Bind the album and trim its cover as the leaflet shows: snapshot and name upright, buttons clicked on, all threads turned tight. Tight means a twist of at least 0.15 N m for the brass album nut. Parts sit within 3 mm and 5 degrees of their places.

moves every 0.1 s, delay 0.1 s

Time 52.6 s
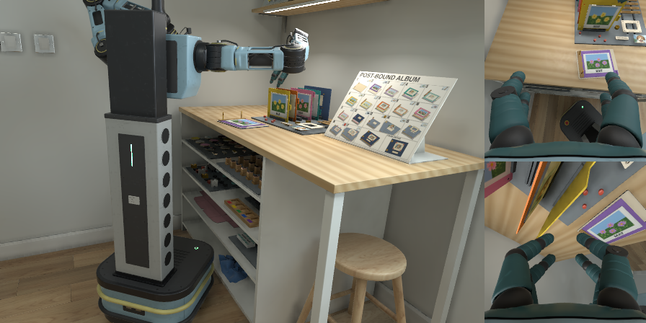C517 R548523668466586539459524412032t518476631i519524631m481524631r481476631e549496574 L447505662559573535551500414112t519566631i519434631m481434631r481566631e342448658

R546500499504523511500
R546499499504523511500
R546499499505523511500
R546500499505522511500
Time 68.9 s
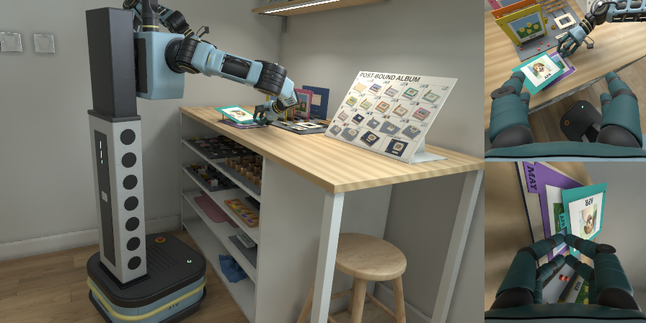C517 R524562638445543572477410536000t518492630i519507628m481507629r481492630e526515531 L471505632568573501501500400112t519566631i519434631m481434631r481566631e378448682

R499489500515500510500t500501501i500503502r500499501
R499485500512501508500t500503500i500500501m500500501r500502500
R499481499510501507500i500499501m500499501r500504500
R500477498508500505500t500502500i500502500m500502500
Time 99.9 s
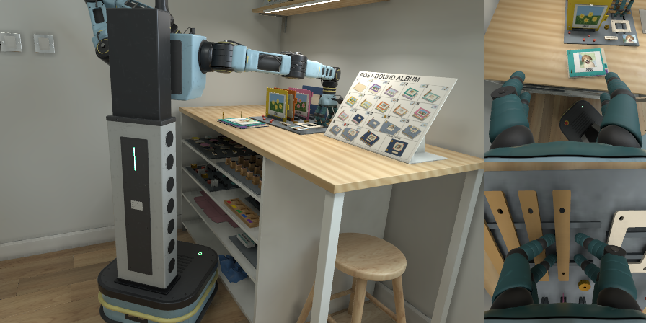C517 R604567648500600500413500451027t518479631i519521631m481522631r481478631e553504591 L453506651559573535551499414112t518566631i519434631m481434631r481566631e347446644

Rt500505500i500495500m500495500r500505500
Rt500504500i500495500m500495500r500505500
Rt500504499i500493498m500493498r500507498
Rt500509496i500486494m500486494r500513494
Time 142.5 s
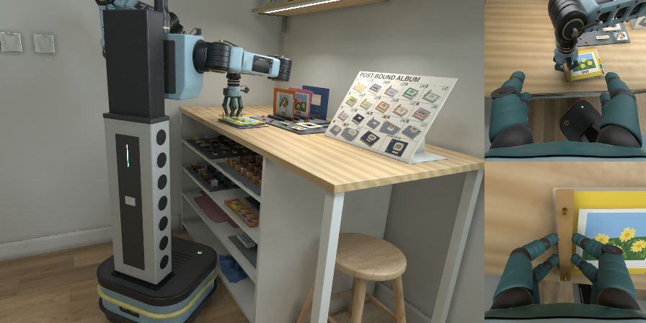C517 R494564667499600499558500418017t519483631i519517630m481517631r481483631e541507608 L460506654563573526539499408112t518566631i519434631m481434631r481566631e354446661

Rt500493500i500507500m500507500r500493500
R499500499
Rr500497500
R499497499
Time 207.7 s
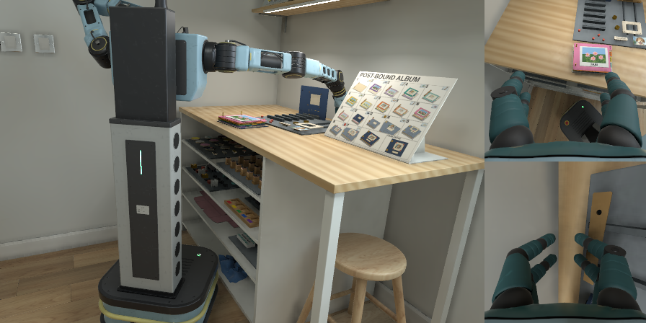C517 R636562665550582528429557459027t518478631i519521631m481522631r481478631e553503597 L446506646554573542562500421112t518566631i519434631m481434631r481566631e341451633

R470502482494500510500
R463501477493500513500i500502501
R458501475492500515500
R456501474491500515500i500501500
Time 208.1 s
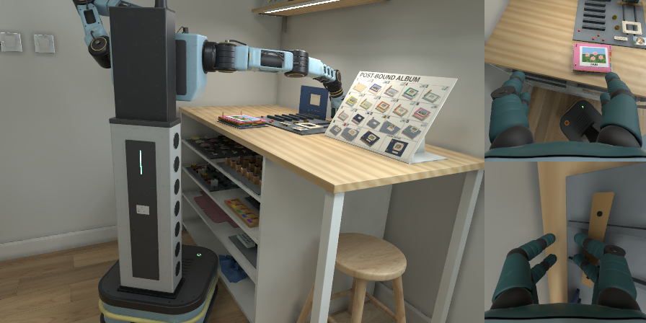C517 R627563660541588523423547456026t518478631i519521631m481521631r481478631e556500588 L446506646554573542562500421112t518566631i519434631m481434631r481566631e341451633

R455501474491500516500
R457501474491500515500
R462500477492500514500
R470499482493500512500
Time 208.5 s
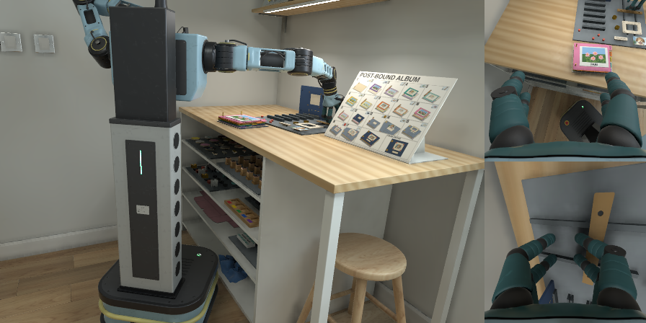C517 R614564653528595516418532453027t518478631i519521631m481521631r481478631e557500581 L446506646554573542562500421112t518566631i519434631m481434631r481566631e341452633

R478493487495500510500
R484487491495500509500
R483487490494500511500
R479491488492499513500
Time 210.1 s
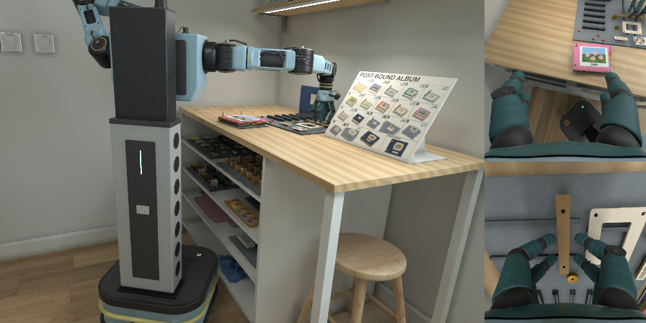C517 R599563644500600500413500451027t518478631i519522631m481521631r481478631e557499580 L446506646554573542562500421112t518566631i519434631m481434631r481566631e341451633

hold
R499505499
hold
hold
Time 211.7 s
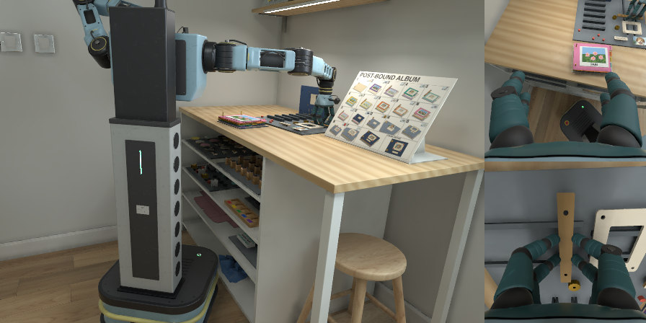C517 R599566644500600500413500451014t518486630i519516631m481516630r481485630e557500581 L446506646554573542562500421112t518566631i519434631m481434631r481566631e342451633

R485465502500494500500
R471463505500488500500
R459471507500482500500
R451482509500478500500
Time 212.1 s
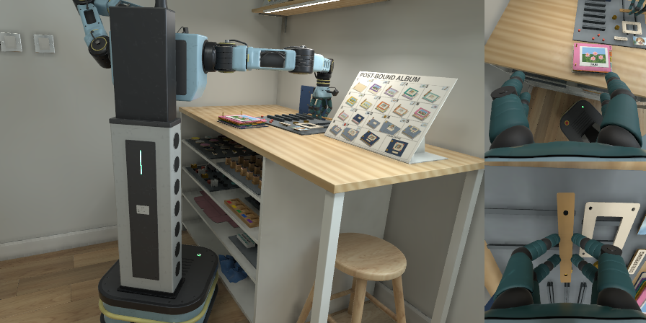C517 R594557645500600500417500444014t518486630i519516631m481516630r481485630e557498578 L446506646554573542562500421112t518566631i519434631m481434631r481566631e341451633

R446491510500475500500
R444496511500475501500
R443497511499474501500
R442498511499475501500
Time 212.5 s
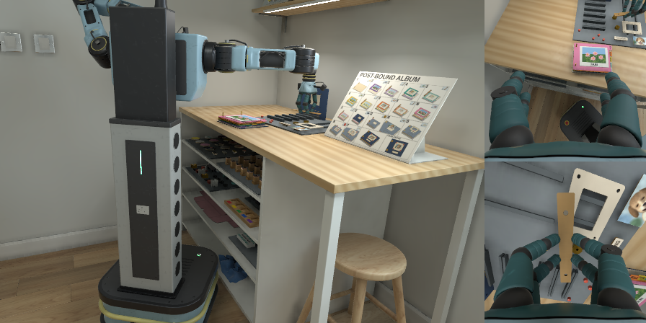C517 R576554650501600500437501422014t518486630i519516631m481516630r481485630e558498575 L446506646554573542562500421112t518566631i519434631m481434631r481566631e342451633

R442497511500474501500
R442497511500474501500
R443497511500474501500
R443498511500475501500
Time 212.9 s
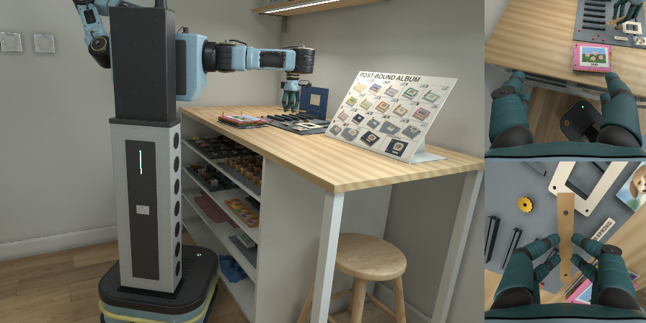C517 R558553653501600500461500408014t518486630i519516631m481516630r481485630e557498577 L446506646554573542562500421112t518566631i519434631m481434631r481566631e342451633

R443498511500475501500
R442498511500475501500e498496521 Le501500500
R443497511500474501500
R443497510500475501500
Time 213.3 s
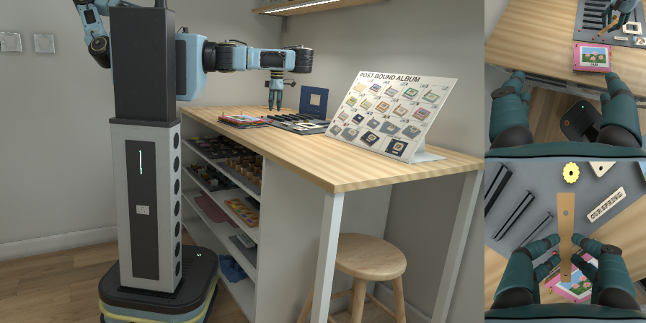C517 R542552657501600500485500401014t518486630i519516631m481516630r481485630e557498581 L446506646554573542562500421112t518566631i519434631m481434631r481566631e342451633

R444497510500475501500
R444497510500475500500
R444497511500475500500
R443497511500475500500
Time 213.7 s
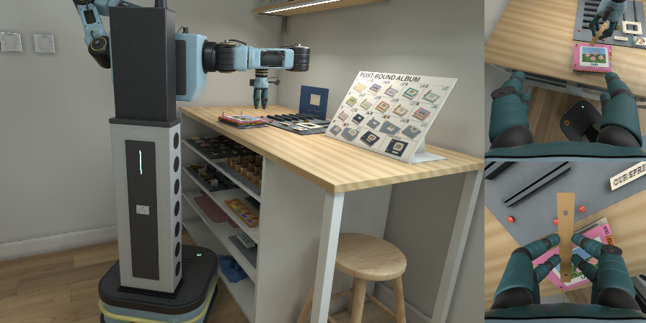C517 R522552661501600500516500401014t518486630i519516631m481516630r481485630e555496592 L446506646554573542562500421112t518566631i519434631m481434631r481566631e342451633

R443497511500475501500
R443498510500475501500
R445500510500475501500e482496537
R448503509500477501500
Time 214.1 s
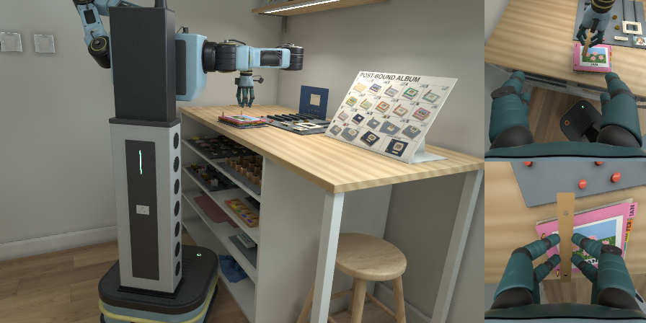C517 R504551665500600499543499410014t518486630i519516631m481516630r481485630e550496605 L446506646554573542562500421112t518566631i519434631m481434631r481566631e342451633

R461510507501483500500
R476517504501489500500
R488515501
hold
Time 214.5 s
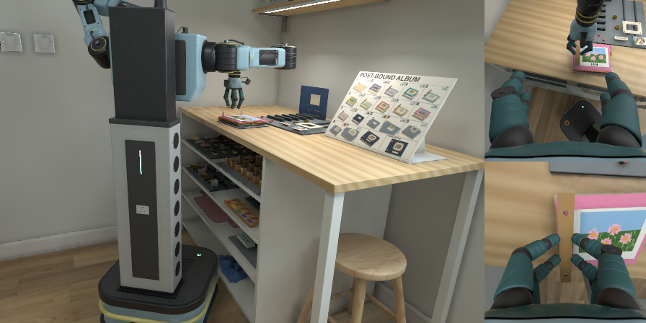C517 R495555668501600500556499417014t518486630i519516631m481516630r481485630e546496612 L445506646554573542562500421112t518566631i519434631m481434631r481566631e342451633

R498503499
R499501499500500501500
hold
hold
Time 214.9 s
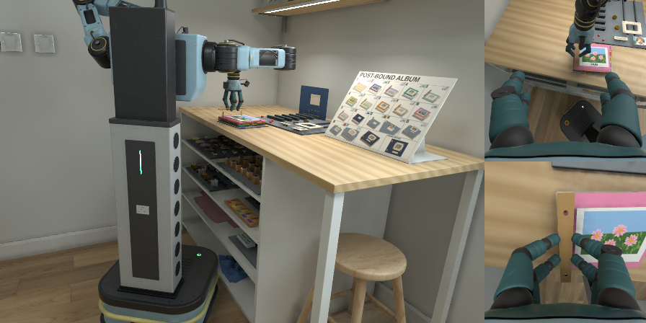C517 R494556668500600500557500418014t518486630i519516631m481516630r481485630e546497612 L446506646554573542562500421112t518566631i519434631m481434631r481566631e342451633

R500503500
R501506500
R501509500
R500509500
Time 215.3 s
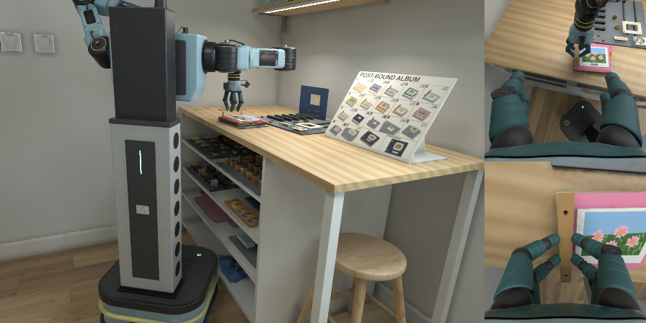C517 R494558668500600500557500418014t518486630i519516631m481516630r481485630e546497612 L446506646554573542562500421112t518566631i519434631m481434631r481566631e342451633

R500509500
R500509500
hold
R500505499
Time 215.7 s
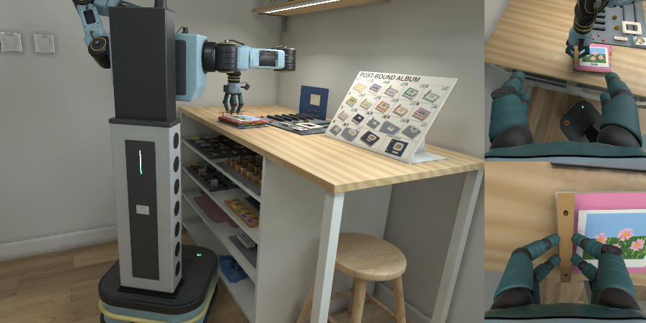C517 R494561668500600500557500418014t518486630i519516631m481516630r481485630e546499612 L445506646554573542562500421112t518566631i519434631m481434631r481566631e342451633

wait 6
Rt500505498i500490496m500491497r500508497
Rt500499500i500499500m500501500r500501500
Rt500498500i500502500m500502500r500498500
Rt500496500i500504500m500504500r500496500
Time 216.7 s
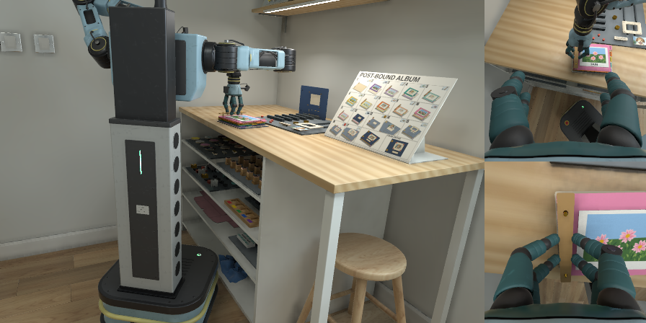C517 R495561668500600500557500418017t518484630i519517631m481517631r481484630e546499612 L446506646554573542562500421112t518566631i519434631m481434631r481566631e342451633

Rt500493500i500507500m500506500r500493500
Rt500493500m500506500r500493500
Ri500504500m500504500
Ri500501500
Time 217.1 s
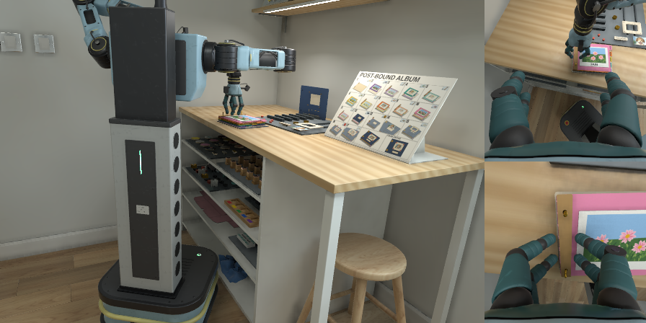C517 R495561668500600500557500418030t518477630i519523631m481523631r481478631e546499612 L446506646554573542562500421112t518566631i519434631m481434631r481566631e342451633

R500492499
R501480499500500501500
R508471500501504502500
R521469500503511505500
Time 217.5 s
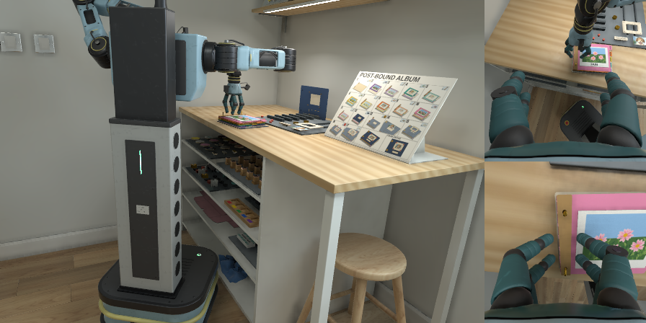C517 R495559668499600500557500418032t518476630i519524631m481524631r481476631e547498612 L446506646554573542562500421112t518566631i519434631m481434631r481566631e342451633

R534474500504517508500
R541481500505520509500
R545487499506522510500
R545489500506522510500
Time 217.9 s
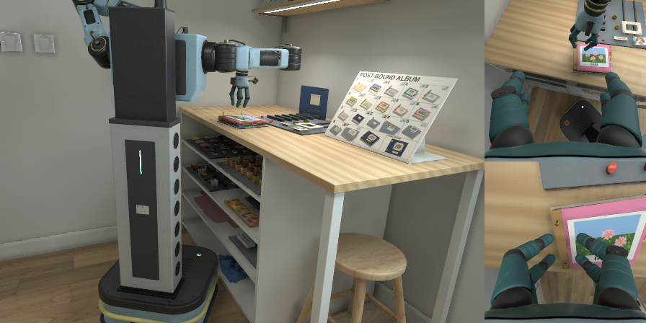C517 R503551668492600504543507410032t518476630i519524631m481524631r481476630e551497603 L446506646554573542562500421112t518566631i519434631m481434631r481566631e342451633

R545490500506523510500
R545491500506523510500
R545491499506523510500
R545491499506523510500
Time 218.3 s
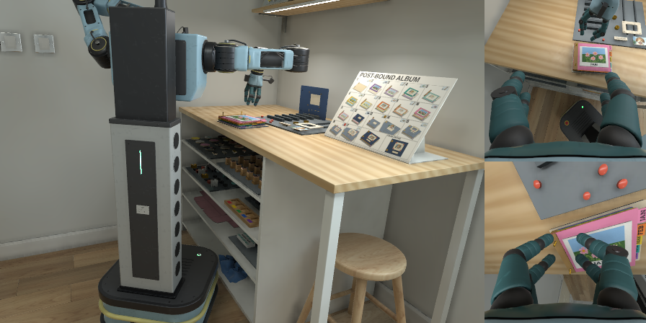C517 R518548669483598514518517403032t518476630i519524631m481524631r481476630e556497590 L446506646554573542562500421112t518566631i519434631m481434631r481566631e342451633

R545490500506522510500
R545491500506522509500
R545491499505523509500
R545491500506523510500
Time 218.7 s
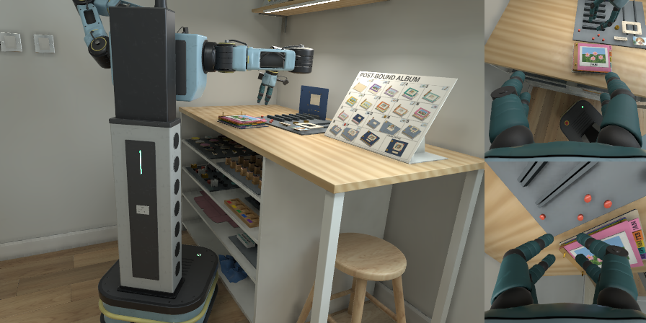C517 R532545669477594525492524403032t518476630i519524631m481524631r481476630e557498579 L446506646554573542562500421112t518566631i519434631m481434631r481566631e342451633

R545491500506523510500
R544491499506523510500
R544491499506523510500
R544491499506523510500
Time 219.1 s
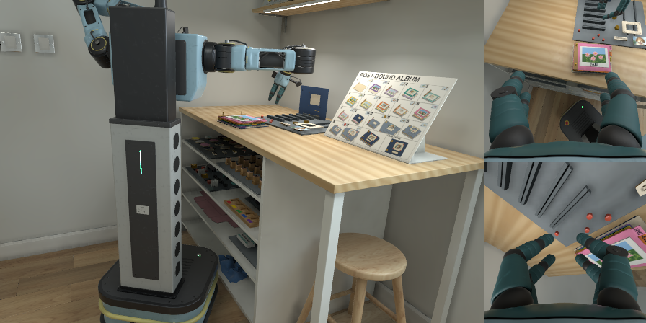C517 R548542669475589539462527412032t518476630i519524631m481524631r481476630e557498571 L446506646554573542562500421112t518566631i519434631m481434631r481566631e342451633

R544491500506522509500
R544490500506523509500
R544490500506523510500
R544490499506523510500
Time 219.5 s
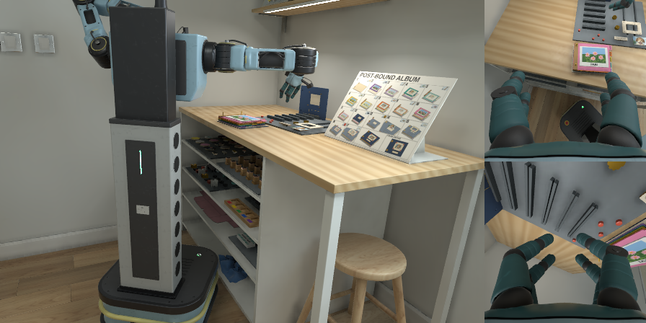C517 R561539670476584549441527424032t518476630i519524631m481524631r481476630e557498568 L446506646554573542562500421112t518566631i519434631m481434631r481566631e341451633

R544491499506523510500
R543491499506523510500
R543491500506523509500
R543491500506523509500
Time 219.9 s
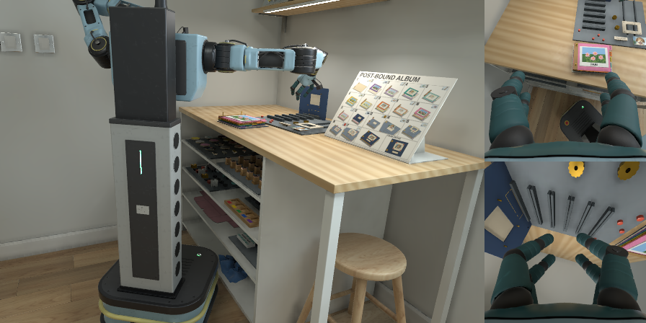C517 R577536670481577561419523446032t518476630i519524631m481524631r481476630e557497566 L446506646554573542562500421112t518566631i519434631m481434631r481566631e341452633

R543491500506523509500
R543490500506523510500
R543490500506523510500
R543490500506523510500
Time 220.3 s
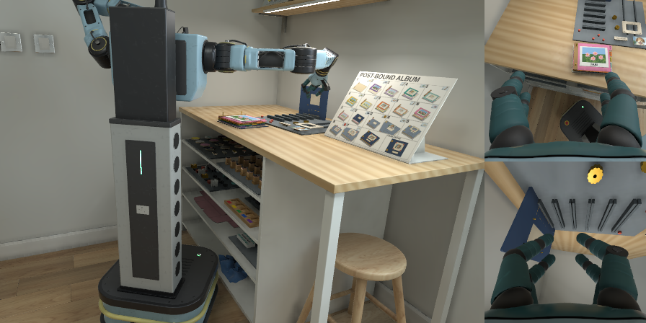C517 R592533670489571569406516470032t518476630i519524631m481524631r481476630e557497567 L446506646554573542562500421112t518566631i519434631m481434631r481566631e341452633

R543491500506523509500
R543492500507523509500
R539499503508521509500
R534511507511518507500
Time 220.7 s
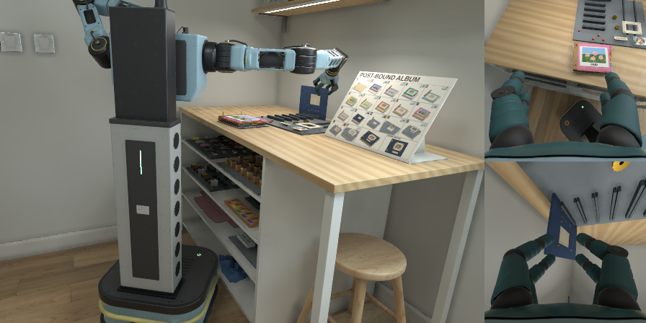C517 R606531671500566575400506495032t518476630i519524631m481524631r481476630e557498570 L446506646554573542562500421112t518566631i519434631m481434631r481566631e341452633

R524521510512513505500
R514528511512508502500
R507524508509504500500
R502516504
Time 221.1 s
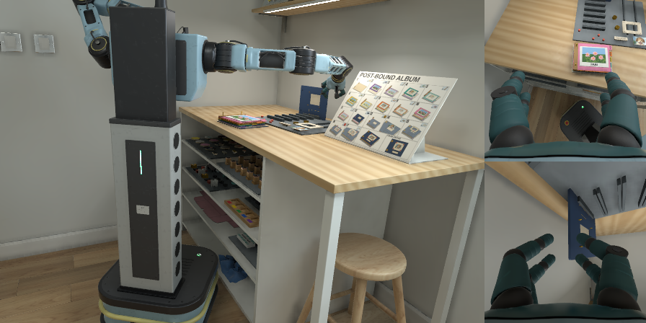C517 R614537674507556583400499508032t518476630i519524631m481524631r481476630e557500573 L446506646554573542562500421112t518566631i519434631m481434631r481566631e341452633

R500507501503501499500
hold
hold
hold
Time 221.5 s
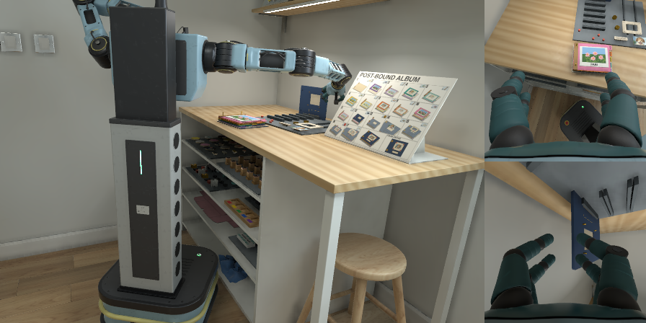C517 R615540675508553584400500509032t518476630i519524631m481524631r481476630e557500573 L446506646554573542562500421112t518566631i519434631m481434631r481566631e341452633

hold
Rt500504500i500495500m500496500r500504500
hold
Rm500496500
Rt500503500i500497500m500496500r500504500
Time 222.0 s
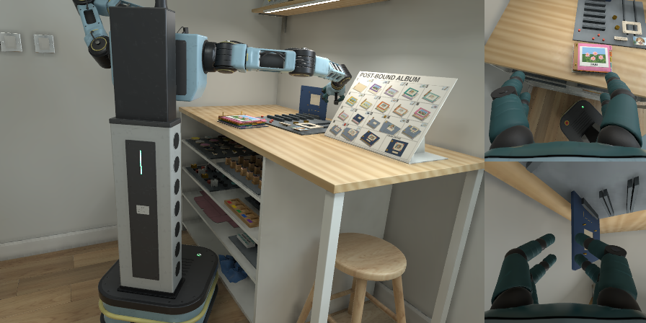C517 R615540675508553584400500509026t518479630i519521631m481522631r481478630e557500573 L446506646554573542562500421112t518566631i519434631m481434631r481566631e341452633

Rt500505499i500490497m500490497r500509498
Rt500502500i500499500m500498500r500502500
Rt500506498i500490497m500490497r500509497
Rt500498501i500502501m500502501r500498501
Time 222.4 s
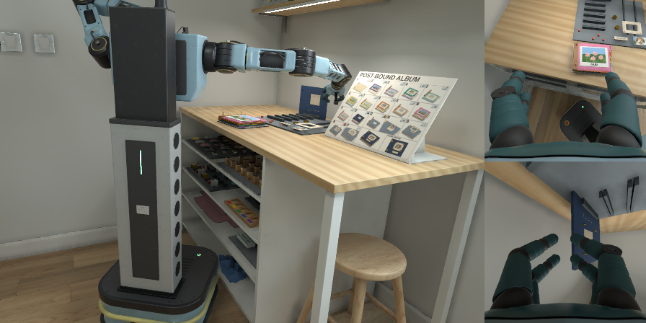C517 R615540675508553584400500509016t518483630i519515630m481515630r481484630e557500573 L446506646554573542562500421112t518566631i519434631m481434631r481566631e341452633

R498499501502500500500t500498501i500504501m500503501
R497500504506500500500i500506502r500495502
R496501507511499499500m500503501
R495502511516498499500
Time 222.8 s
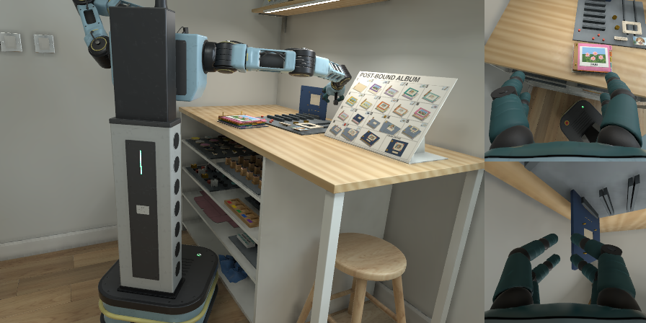C517 R615540675508551586400500509018t518482631i519517630m481516630r481483630e557500573 L446506646554573542562500421112t518566631i519434631m481434631r481566631e341452633

R494502513520498498500
R494503515522498498500
R495503515522499498500
R495503514522499499500
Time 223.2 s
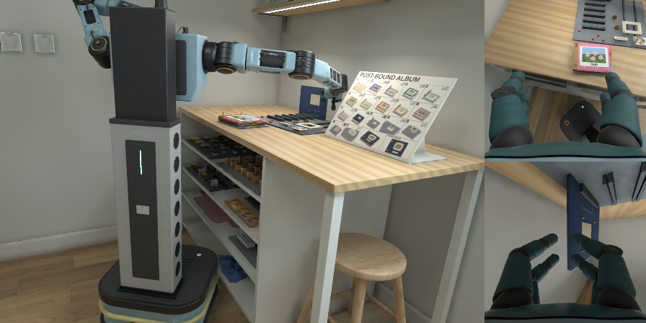C517 R613541681506531595400500506020t518482631i519518631m481517631r481482631e557503576 L446506646554573542562500421112t518566631i519434631m481434631r481566631e341452633

R496502513520499499500
R496501510517500499500
R497500507513500499500
R498500503
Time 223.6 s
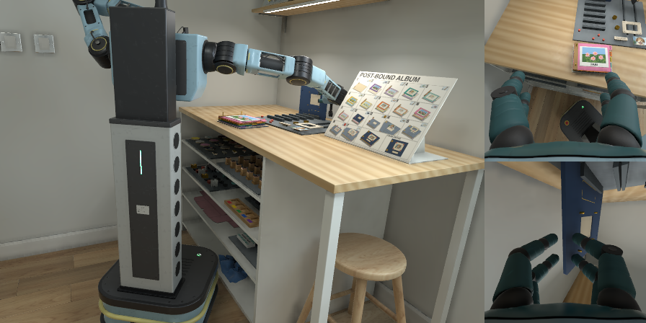C517 R612542685505511599400500505020t518482631i519518631m481517631r481482631e556509582 L446506646554573542562500421112t518566631i519434631m481434631r481566631e341452633

hold
hold
hold
hold
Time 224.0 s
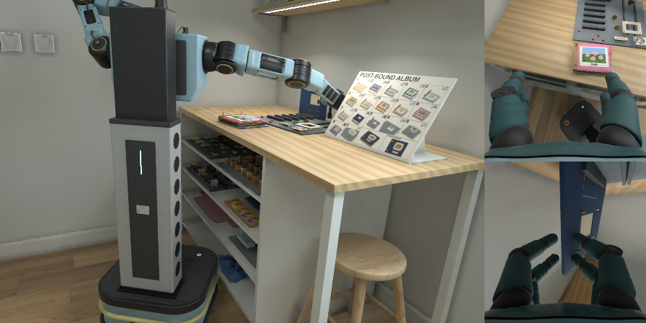C517 R612542686505506600400500505020t518482631i519518631m481518631r481482631e556510583 L446506646554573542562500421112t518566631i519434631m481434631r481566631e341452633

hold
hold
R498498499
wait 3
R498499500t500504500i500495500m500496500r500505500
R497499501
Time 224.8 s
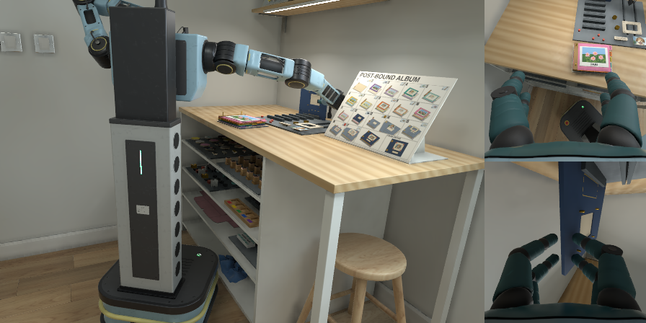C517 R611542686505506600400500505018t518483631i519517631m481517631r481483631e556510582 L446506646554573542562500421112t518566631i519434631m481434631r481566631e341452633

R497499502t500504500i500495500m500496500
R497497501t500504500i500495500m500496500r500505500
R499488497t500504500i500495500m500496500r500505500
R500478491t500504500i500501500m500496500r500505500
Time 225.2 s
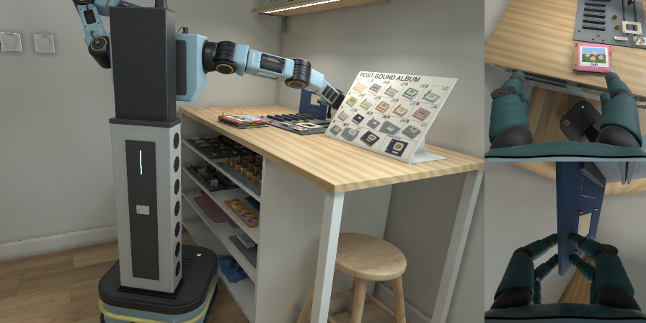C517 R611541686505506600400500505008t518488631i519512632m481512631r481488631e556509582 L446506646554573542562500421112t518566631i519434631m481434631r481566631e341452633

R490468481501501502500t500504498i500492496m500493497r500507497
R475463472501500504500t500515492i500475486m500477487r500523487
R460463466500500507500t500524485i500463474m500463474r500535475
R450466464499499510500t500529482i500467476m500460470r500536472
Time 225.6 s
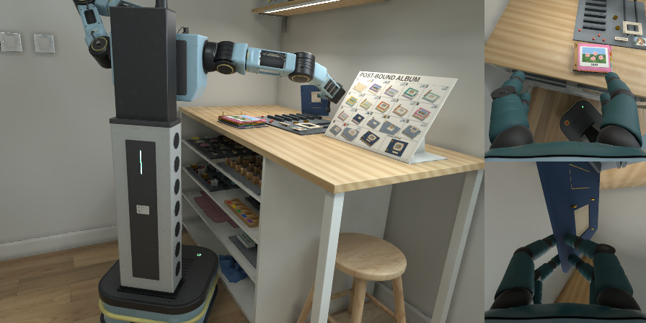C517 R606532680506506600400496506001t518487631i519504628m481511630r481492630e557500569 L446506647554573542562500421112t518566631i519434631m481434631r481566631e341452633

R443473468497496514500t501530481i500471479m500462471
R440482474494493517500t501530482i500474482
R443490481492491519500i500475483r500534473e491476475
R447496486490489520500
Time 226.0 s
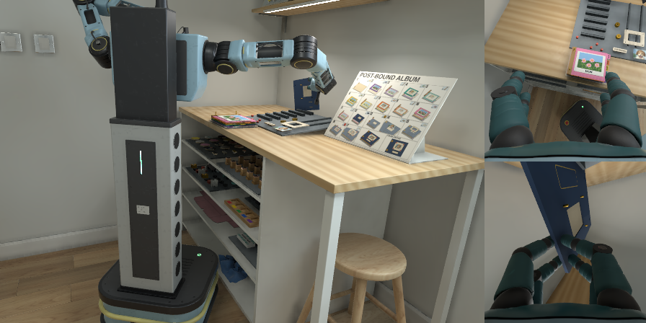C517 R591526672501511599401485502000t518486631i519501627m481511630r481494630e555491557 L446506646554573542562500421112t518566631i519434631m481434631r481566631e341452633

R451498488490489521500
R453499488490489522500t502531481i500478484r500531475
R453499489489489523500i500480486m500459470r500530477
R453499489489489523500t502533481i500482488r500528478
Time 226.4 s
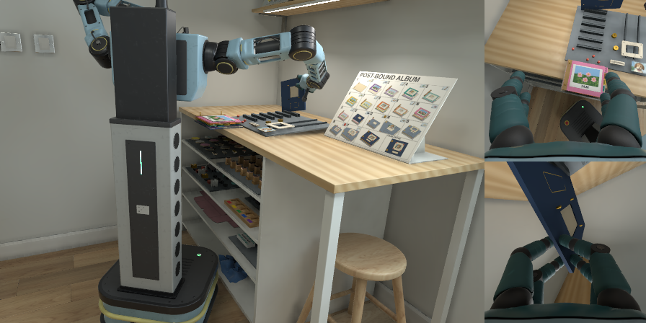C517 R575526668486520597406466493000t517483631i519498626m481514631r481497628e552484552 L446506646554573542562500421112t518566631i519434631m481434631r481566631e341452633

R452500490488489523500i500484489m500457469r500527479
R453500490488489523500t503534480i500483488r500525481
R454500490488490523500i500481486m500456467r500523483
R454500490488490524500t503532481i499477483r499520486
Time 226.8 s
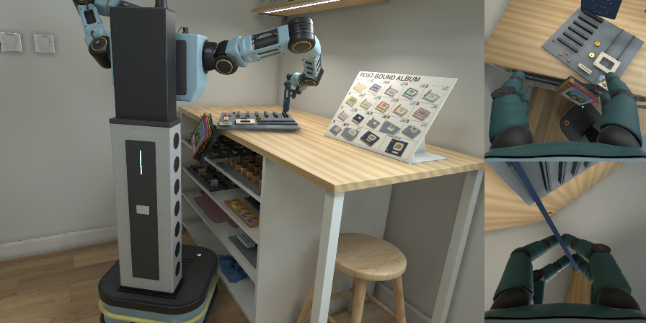C517 R559527665468528590418444488002t517487629i519505630m481518633r481501626e550476552 L446506647554573542562500421112t518566631i519434631m481434631r481566631e341451633

R453500489488489524500t502529483i499471478m499453465r499519487
R453501489488488525500i499471478r499518489
R452502489488487526500i499473479m499452464r499517489
R451504490488487527500i499475481r499517489
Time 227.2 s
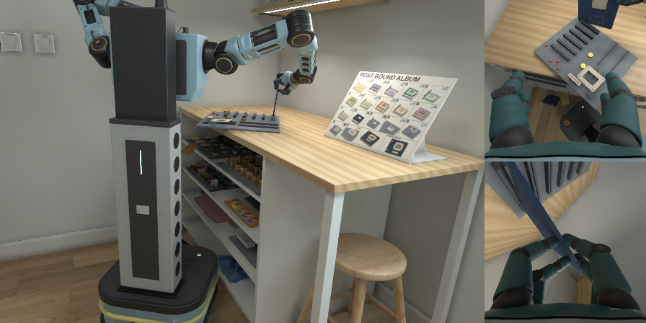C517 R545527662454531583430429488003t514483630i519501629m481520633r481501625e549472553 L446506646554573542562500421112t518566631i519434631m481434631r481566631e341451633

R452505490487487528500t506534481i499478483m499451463r499516490
R453506491486487528500i499480485m499450463r499515491
R459506492487489527500i498482487m499448463r498514492
R465506494488491525500t509537480i498482487m499447462r498513493
